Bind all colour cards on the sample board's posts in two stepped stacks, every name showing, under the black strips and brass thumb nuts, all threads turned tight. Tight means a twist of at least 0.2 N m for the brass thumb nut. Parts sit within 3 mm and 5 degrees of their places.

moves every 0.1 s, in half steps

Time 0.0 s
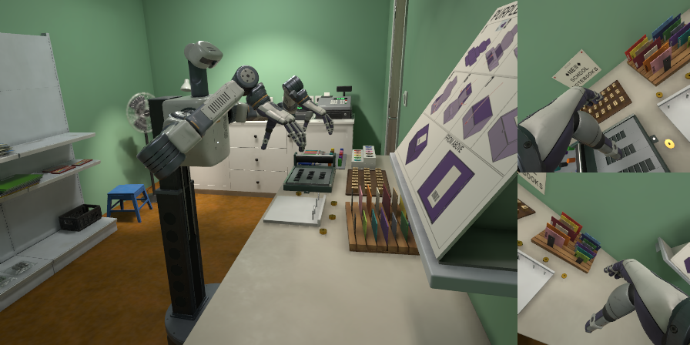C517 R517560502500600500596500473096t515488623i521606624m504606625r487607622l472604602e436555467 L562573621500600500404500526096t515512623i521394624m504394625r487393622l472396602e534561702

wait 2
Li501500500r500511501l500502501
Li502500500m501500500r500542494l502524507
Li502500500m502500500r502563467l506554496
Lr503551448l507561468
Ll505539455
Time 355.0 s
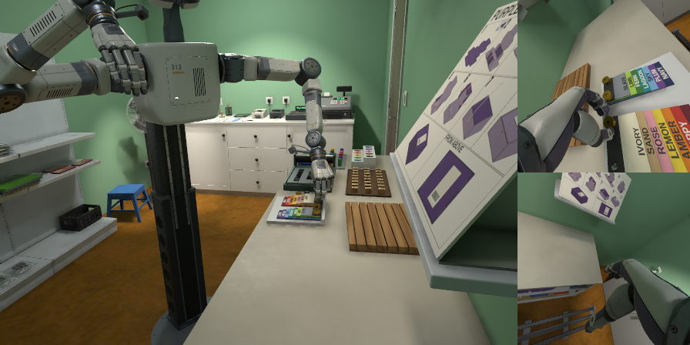C517 R431510442500600500564500423096t515488623i521606624m504606625r487607622l472604602e346506459 L555625565499600499486500599030t515476624i524431625m507431625r490460566l479461559e554510636

L500502504500424500500e507494481
L501502503500410500500e498520499
L500502504502398501500e491546506
L500502504503388499500e493558496
L500500504503380499500
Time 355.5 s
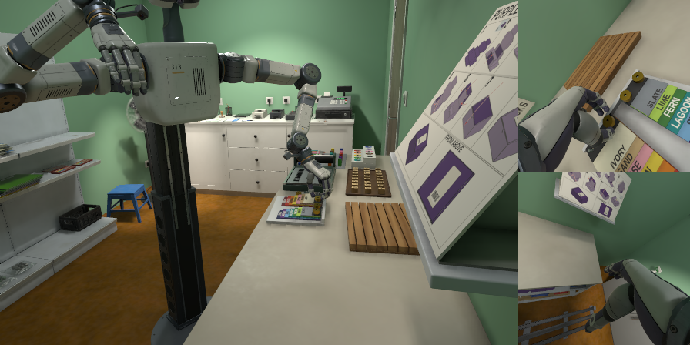C517 R431510442500600500564500423096t515488623i521606624m504606625r487607622l472604602e346506459 L555626566499600499415500552030t515476624i524431625m507431625r490460566l479461559e554516634

L497502501500378500500
L500502496500380500500e510548421
L502504497501380498500
L502504497501378498500e502544423
L500508500501378498500
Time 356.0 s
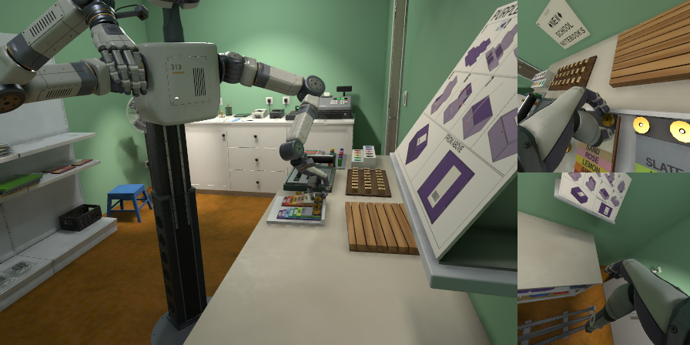C517 R431510441500600500564500423096t515488623i521606624m504606625r487607622l472604602e346507459 L554626566500600499413500451030t515476624i524431625m507431625r490460566l479461559e555528618

L502508497500378500500e493538444
L500506496500394500500e492530457
L500502496500436500500
L501502498
hold
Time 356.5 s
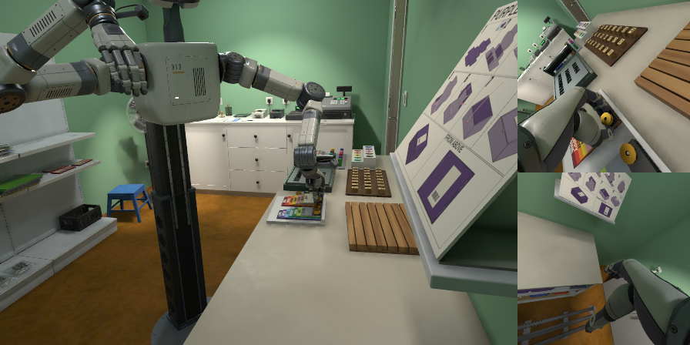C517 R431510441500600500564500423096t515488623i521606624m504606625r487607622l472604602e346506459 L554628566500600500457500410030t515476624i524431625m507431625r490460566l479461559e554535609

hold
hold
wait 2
L503500499
hold
hold
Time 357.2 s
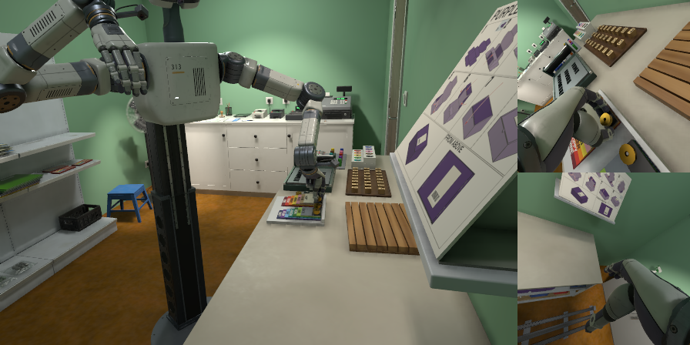C517 R431510442500600500564500423096t515488623i521606624m504606625r487607622l472604602e346506459 L555628566500600499456500410030t515476624i524431625m507431625r490460566l479461559e554535609

Lt500498500i500502500m500501500
Lt500495500i500504500m500504500
Li500504500
Lt500496500i500504500m500504500
Lt500499500i500501500m500501500
Lt500496499i499501500m500501500
Lt501490498i499503499m499504499r500500497l500500498
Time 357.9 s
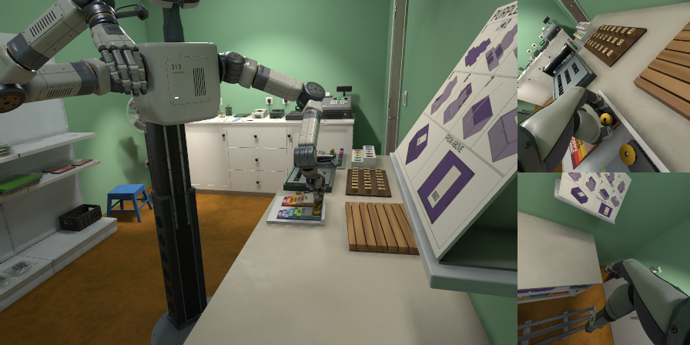C517 R431510442500600500564500423096t515488623i521606624m504606625r487607622l472604602e346506459 L555628566500600499456500410021t515471624i524436625m507435625r490460566l479461559e554534609

Lt501487496i499506498m499506498l501500497
Lr500500497
L502500501500532500500t501487496i499506498m500507497r500500497l501499497
L502500501500580500500i499506499m500507498r500500497
L501500503500612500500r500500497l500500498e508470536
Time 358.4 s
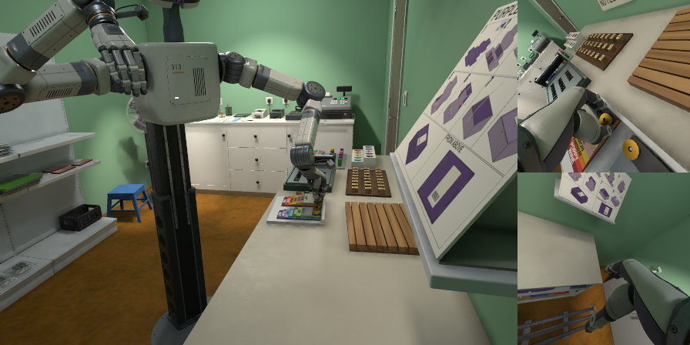C517 R431510441500600500564500423096t515488623i521606624m504606625r487607622l472604602e346506459 L555628565500600500436500423017t516469624i523438624m506436624r490460561l479460555e554533611

L501500503500620500500m500506498r500499497l500500498
L503500502500622500500
L503500502498620499500t499487496r500499498l500499498e501456569
L504500500498622499500
L503500499498620499500
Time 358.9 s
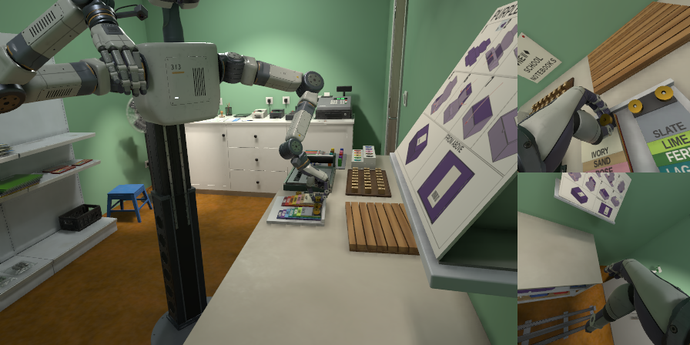C517 R431510442500600500564500423096t515488623i521606624m504606625r487607622l472604602e346507459 L555628566500600500402500519017t516470624i523438625m506437624r490459558l478460552e555523626

L504500500500620500500t498486496m500504498r500499499l500499499
L504500500500622500500
L506500499498622499500
L506500499497622501500i500504499r499499499l500499499
L507498497499622502500
